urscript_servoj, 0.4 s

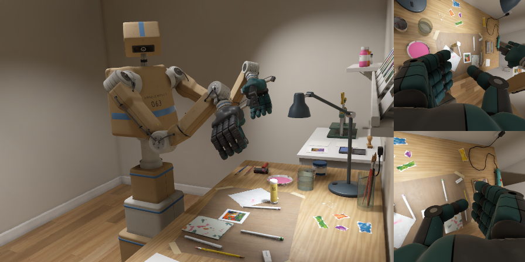R joints 40 9 97 -21 -107 94, 663 -321 307, 47 -45 -76, -23 -89 39, 12, tips 0 8 168, 43 46 184, 14 46 184, -14 46 184, -43 46 184. L joints 41 30 106 66 -101 133, 589 146 387, 34 -59 -74, -7 -80 60, 38, tips 0 33 180, 43 -30 184, 14 -30 184, -14 -30 184, -43 -30 184. Torso joints 571. Camera 1073 -1379 622, -47 86 -20, 88 47 -6
servoj([0.6998, 0.1563, 1.6989, -0.3659, -1.8677, 1.6396]) # right
rq_move(235) # right
set_thumb([0.000, 0.008, 0.168]) # right
set_index([0.043, 0.046, 0.184]) # right
set_middle([0.014, 0.046, 0.184]) # right
set_ring([-0.014, 0.046, 0.184]) # right
set_little([-0.043, 0.046, 0.184]) # right
servoj([0.7099, 0.5280, 1.8503, 1.1561, -1.7694, 2.3147]) # left
rq_move(193) # left
set_thumb([0.000, 0.033, 0.180]) # left
set_index([0.043, -0.030, 0.184]) # left
set_middle([0.014, -0.030, 0.184]) # left
set_ring([-0.014, -0.030, 0.184]) # left
set_little([-0.043, -0.030, 0.184]) # left
set_torso([0.571])

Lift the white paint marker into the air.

servoj([0.7084, 0.1617, 1.7084, -0.3623, -1.8798, 1.6376]) # right
rq_move(234) # right
set_thumb([0.000, 0.007, 0.168]) # right
servoj([0.7226, 0.5374, 1.8561, 1.1659, -1.7715, 2.3269]) # left
set_thumb([0.000, 0.034, 0.180]) # left
set_torso([0.527])
